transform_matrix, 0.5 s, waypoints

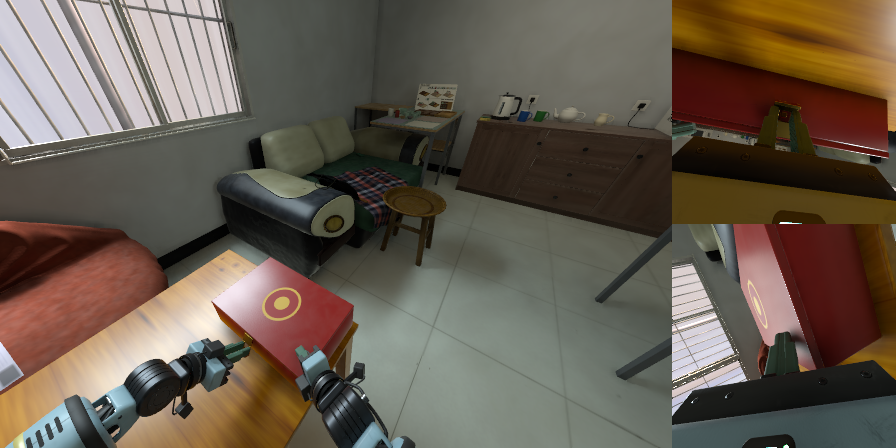R 494 120 658, 68 59 -43, -33 -27 -90, 0. L 506 290 620, 67 -39 -63, 50 87 0, 17. Base. Head 5 35. Camera 225 7 1249, 82 7 -57, 9 -100 0
right matrix: 0.651 -0.329 0.684 0.494 -0.759 -0.274 0.590 0.120 -0.007 -0.904 -0.428 0.658; gripper: 0.000
left matrix: -0.550 0.500 0.669 0.506 0.315 0.866 -0.389 0.290 -0.773 -0.003 -0.634 0.620; gripper: 0.017
base: 0.000 0.000 0.000
head: 0.088 0.611

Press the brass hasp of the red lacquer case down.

right matrix: 0.650 -0.334 0.683 0.495 -0.760 -0.277 0.588 0.120 -0.007 -0.901 -0.434 0.655
left matrix: -0.489 0.500 0.714 0.510 0.279 0.866 -0.416 0.288 -0.826 -0.004 -0.563 0.615
head: 0.090 0.612
